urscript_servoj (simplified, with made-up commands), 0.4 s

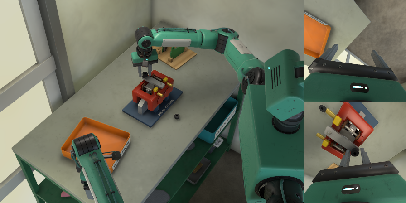R joints 32 71 -24 100 75 -102 90, 516 -541 170, 0 -1 -100, 96 29 0, 33. L joints 81 18 -77 81 80 -98 61, 653 46 202, 0 0 -100, 0 100 0, 110. Torso joints 674. Base. Camera 403 741 1415, 4 -67 -74, -100 -6 0
right: servoj([0.5630, 1.2393, -0.4130, 1.7381, 1.3110, -1.7829, 1.5732])
right: rq_move(177)
left: servoj([1.4216, 0.3198, -1.3477, 1.4081, 1.3989, -1.7185, 1.0607])
left: rq_move(0)
set_torso([0.674])
set_base([0.000, 0.000, 0.0000])

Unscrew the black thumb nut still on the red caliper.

right: servoj([0.5301, 1.2120, -0.3564, 1.7373, 1.2842, -1.8117, 2.4655])
set_base([0.000, 0.000, -0.0004])
